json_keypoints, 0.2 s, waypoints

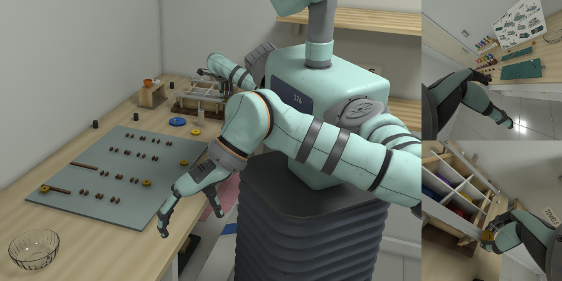R -79 -690 88, 2 4 -100, -84 -55 -4, 20, tips 12 23 104, 20 54 105, 5 55 105. L 484 315 361, 0 0 -100, -100 0 0, 81, tips 13 10 103, 18 -89 104, 3 -90 105. Base. Camera 705 856 828, -37 -80 -48, -91 41 2
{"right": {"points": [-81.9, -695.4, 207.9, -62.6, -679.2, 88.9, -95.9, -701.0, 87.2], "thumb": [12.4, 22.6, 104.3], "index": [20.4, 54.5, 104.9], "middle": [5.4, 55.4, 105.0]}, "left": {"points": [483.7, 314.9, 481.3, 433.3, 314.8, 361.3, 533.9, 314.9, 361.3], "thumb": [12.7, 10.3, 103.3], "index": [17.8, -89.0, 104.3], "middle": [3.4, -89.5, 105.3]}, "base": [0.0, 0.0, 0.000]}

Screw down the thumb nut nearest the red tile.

{"right": {"points": [-81.6, -695.9, 208.4, -68.9, -682.5, 89.2, -89.8, -696.4, 88.0], "thumb": [14.4, 30.6, 102.3], "index": [19.4, 51.5, 103.8], "middle": [5.4, 51.4, 104.0]}, "left": {"points": [483.4, 315.2, 481.4, 433.1, 314.9, 361.4, 533.7, 315.1, 361.4]}, "base": [0.2, -0.1, 0.000]}
